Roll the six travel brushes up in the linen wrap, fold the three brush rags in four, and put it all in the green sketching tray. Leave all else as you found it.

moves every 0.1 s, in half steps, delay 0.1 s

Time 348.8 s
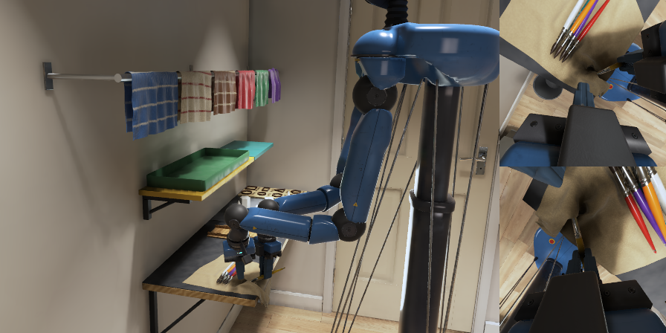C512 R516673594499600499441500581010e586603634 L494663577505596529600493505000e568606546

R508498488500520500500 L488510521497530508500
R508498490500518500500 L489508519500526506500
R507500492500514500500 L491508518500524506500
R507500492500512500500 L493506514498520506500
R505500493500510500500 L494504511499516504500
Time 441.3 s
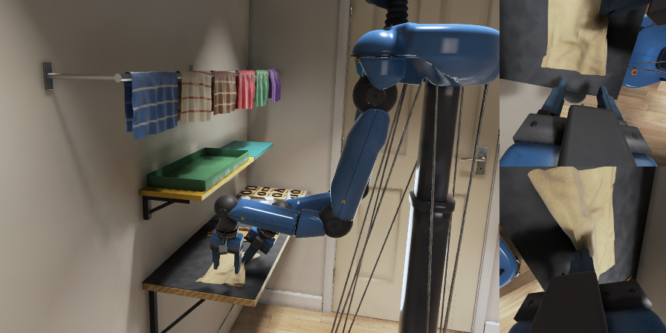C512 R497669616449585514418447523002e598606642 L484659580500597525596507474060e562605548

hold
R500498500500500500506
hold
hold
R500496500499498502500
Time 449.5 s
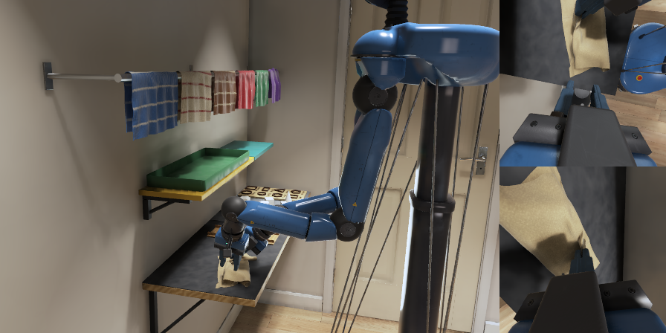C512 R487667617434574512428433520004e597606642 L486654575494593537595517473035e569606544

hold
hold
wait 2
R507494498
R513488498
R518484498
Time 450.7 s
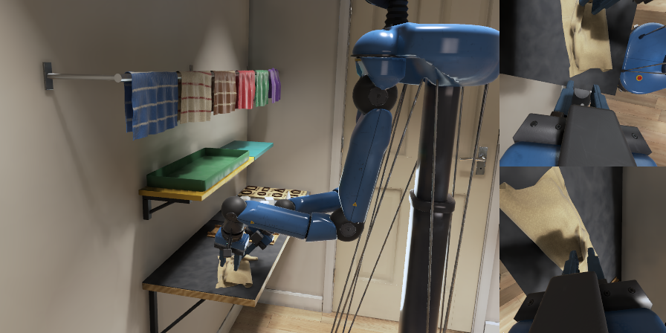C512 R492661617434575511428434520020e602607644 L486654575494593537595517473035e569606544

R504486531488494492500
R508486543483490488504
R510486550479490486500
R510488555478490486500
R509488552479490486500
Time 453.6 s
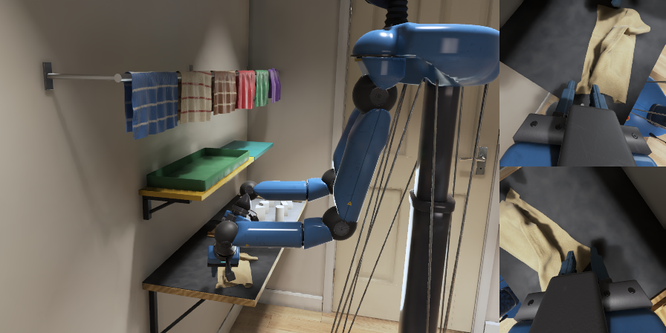C512 R477666637461587470427491567030e580602649 L477665584487580558599505515032e564605544

R477512498490514492500 L490512511510486495500
R484508498494510494500 L494508506508490496500
R492502499497506497500 L497504503
R498500499498502499500 L499502502500498500500
hold
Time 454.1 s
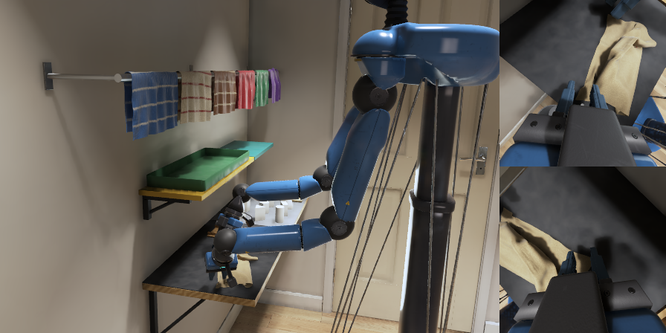C512 R473668637463587467434500575030e572599650 L475668586484577562597500525032e562605544

hold
L501498498
hold
hold
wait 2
R500506500 L499506502500498500500
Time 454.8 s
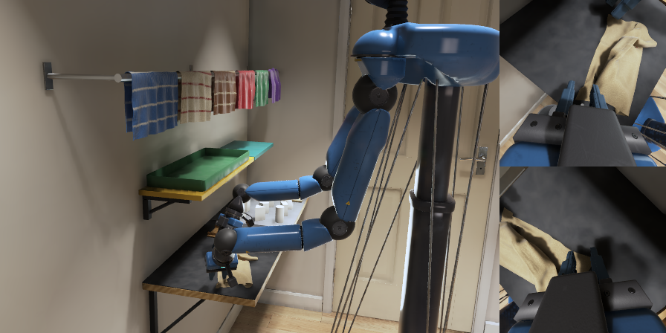C512 R473668637463587467434500575030e572599650 L475668586484577562597500525032e563605544

R499514502 L497514503500496500500
R499518504 L496518505500494500500
R499520504499500502500 L496520505500492500500
R499518502 L497518503500494500500
R499512502 L497514501502496501500
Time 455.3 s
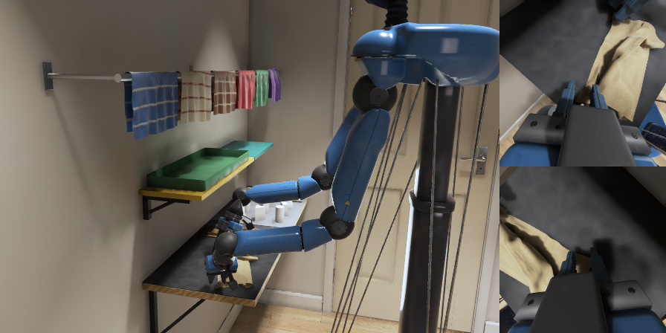C512 R473672637463587467434500575030e571599651 L474672587481577561595500530032e562605545

R499506502
L500502500
R500498500500500500497
hold
hold
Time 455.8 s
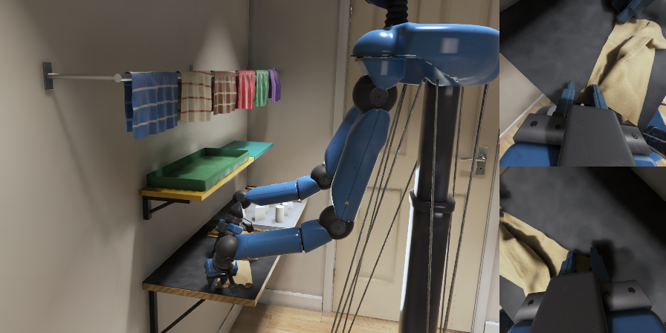C512 R472674638463587467434500575030e570598651 L474674587480576562595500531032e562605545

R500500500
hold
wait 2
R500500500
R498502499
R499502497
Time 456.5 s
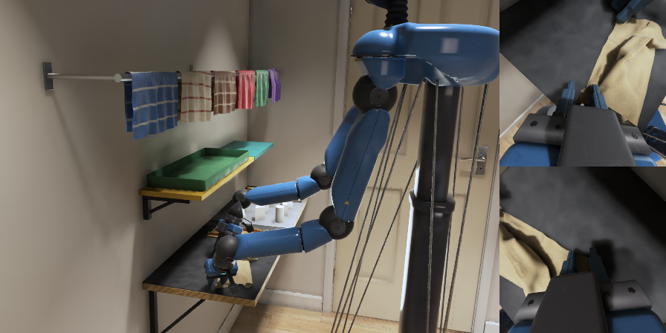C512 R472674638463587467434500575027e570598651 L474674587480576562595500531032e562605545

R501504498
R501504498500500500496 L500500500500500500493
R501506498
R501506498500500500490 L497500501500500500488
L496500501
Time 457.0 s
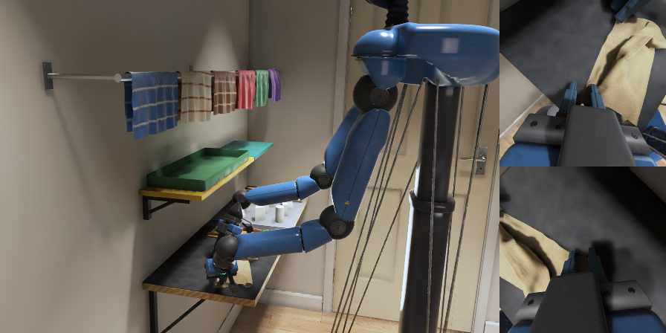C512 R472674637462586467434500575018e569598651 L474674587480576562595500531020e562605545

R502506501501500498496 L496500499498500499495
L496502499
R500506500500500500496 L496502501500500500495
hold
R503506499500500500497 L498500499500500500497
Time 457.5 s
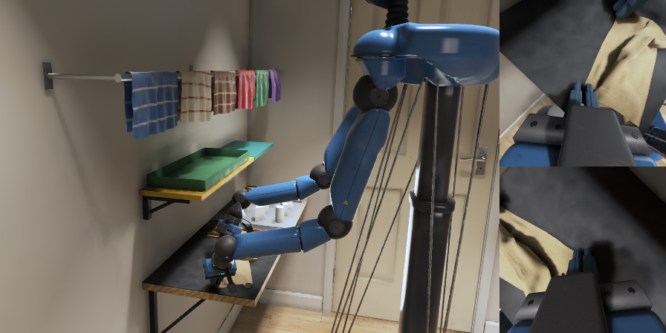C512 R472674637462586467434500575009e569598651 L473674587480576561595500531009e561605545

hold
L496502501500500500495
R502508501501500498500 L496502501
hold
L498502499
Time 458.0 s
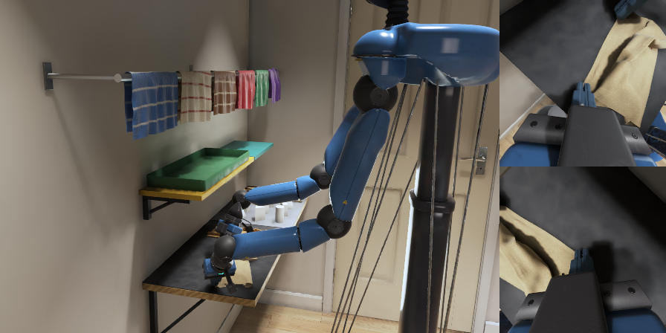C512 R472674637462586467434500575003e569598651 L473674587480576561595500531001e560604545

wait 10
R498500499500500500500
hold
R500502500500500500495
hold
hold
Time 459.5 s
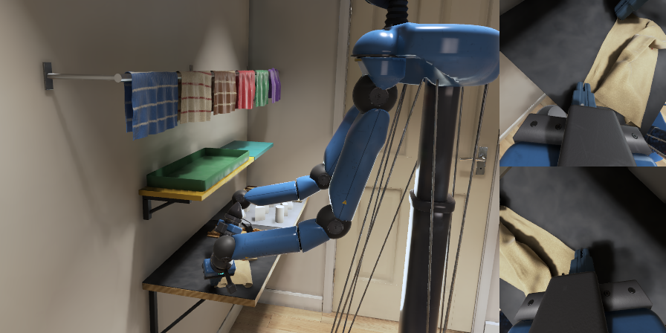C512 R472674637462586467434500575002e569598651 L472674587480576561595500531001e560604545

R500500500
hold
hold
hold
R500500500500500500510
R500500500500500500506
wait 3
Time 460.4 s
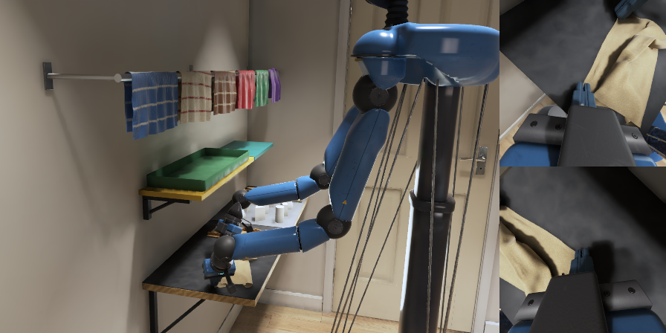C512 R472674637462586467434500575007e569598651 L472674587480576561595500531001e560604545

hold
R500500500500500500495
hold
hold
hold
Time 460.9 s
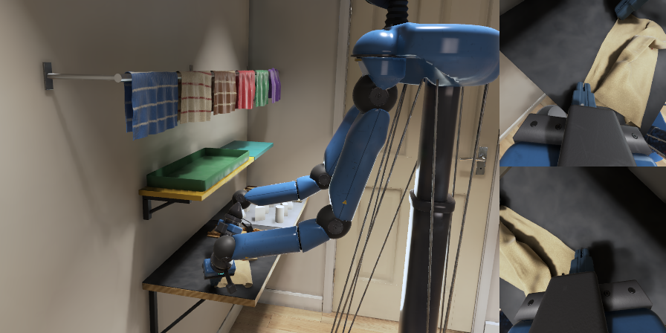C512 R472674637462586467434500575002e570598651 L472674587480576561595500531001e560604545

L500498500
R503498499 L497494501498500499500
R504494499 L497490503
R504488501 L497486503498500499500
R502484501497500501500 L499486504
R502484501 L499484504496500501500
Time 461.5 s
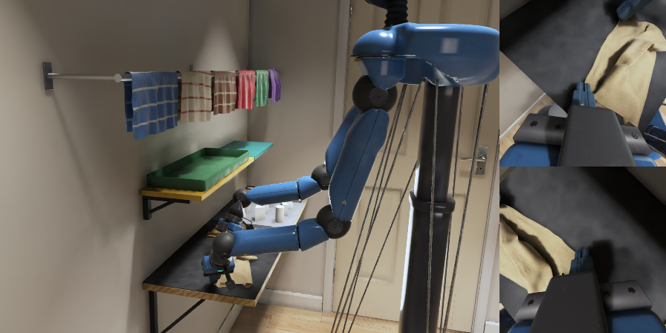C512 R472673637462586466434500575002e571599650 L472671587480577560595500531001e560604545

R502484501499500502500 L499484502
R504484501499500502500 L499484502498498499500
R504482499497500501500 L501484503497500497500
R506480500497500501500 L503482503496500499500
R510480501499500502500 L504482501496500499500
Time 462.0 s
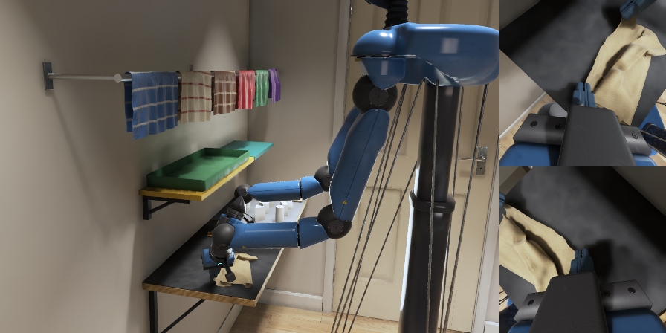C512 R473667637461585465434500575002e574600651 L472666588480580557595500532001e561605545

R512480502499500502500 L506482500494502498500
R515480501 L508478503494502498500
R516478502497500501500 L510478501494502498500
R518478502 L508478501494502498500
R518478502499500502500 L508478501494502498500
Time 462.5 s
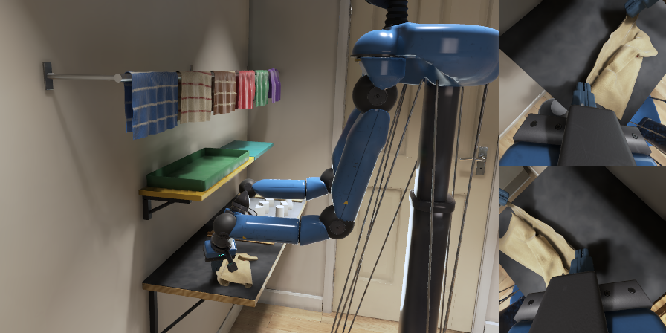C512 R477662638459584464434500575002e579602651 L474661588483583553595500531001e562605546

R518478502499500502500 L510480501492502497500
R518478502 L512480502492502497500
R519480500 L510480501494502498500
R517480500 L510480501494502498500
R517480500 L513482500494502498500
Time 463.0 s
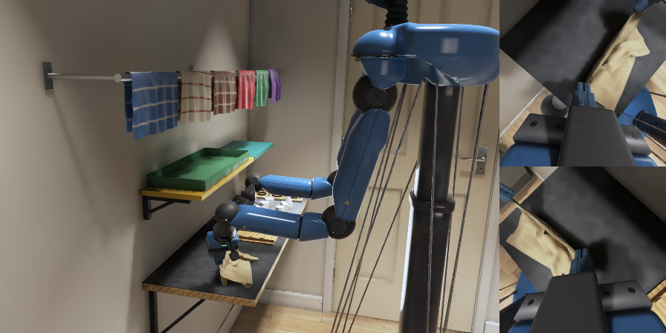C512 R482656638459583464434500575002e585604650 L476656589485586548596500529001e564605546

R518482498500498500500 L513482500494504498500
R520482499501496498500 L515482501494504498500
R520480497 L516480502494502498500
R520480497503498497500 L517482500494502498500
R522480497503496497500 L518480498494504498500
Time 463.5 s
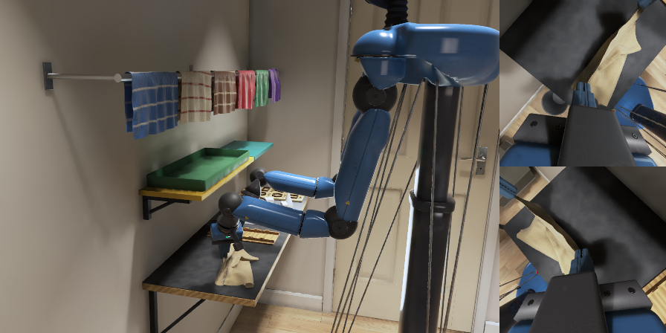C512 R488651638460584464433500574002e590605650 L480650589488589544596500527001e565605547

R522482497504494495500 L520480499494504498500
R522484497504496495500 L519482500494504498500
R520484497503496497500 L517484500494504498500
R518484498503496497500 L517486500
R516486497504496495500 L517488500496502499500
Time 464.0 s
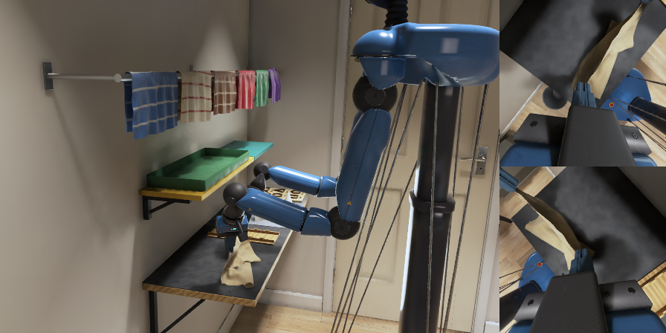C512 R493646637465587465430500571002e593606649 L485646589491591539597500523001e567606547

R516488497503496497500 L515488499496502501500
R511490498503496499500 L511490500496502499500
R509492499501496498500 L506492500
R504494499501498498500 L502494501498502499500
hold
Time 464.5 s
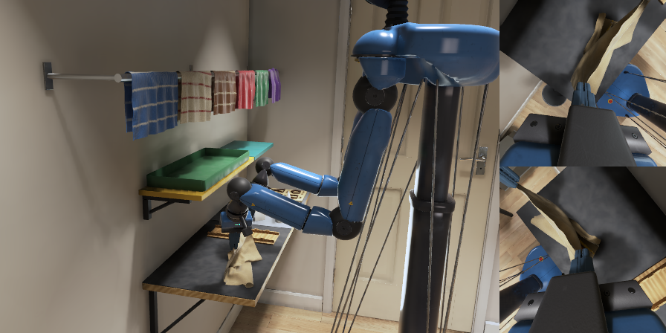C512 R497643637468588466427500569002e594606649 L488643589492593537598500522001e568606547

hold
hold
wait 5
R502496501497502501500 L503494499504496501500
R504490499497506503500 L503488499506494502500
R506484500497508503500 L504484499508494503500
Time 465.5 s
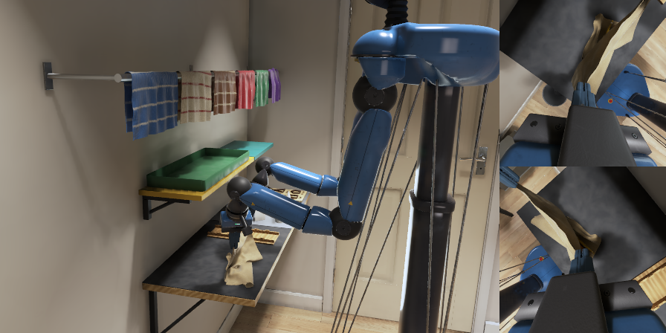C512 R497643637468588466428500569002e594606649 L488642589491592537597500523001e569606546

R506482500496508505500 L504482499508492503500
R506480502496508505500 L503478499508490503500
R506480502496510505500 L503476499509490503500
R504480501494510504500 L504478499512490502500
R506480502494510506500 L505478498510490501500
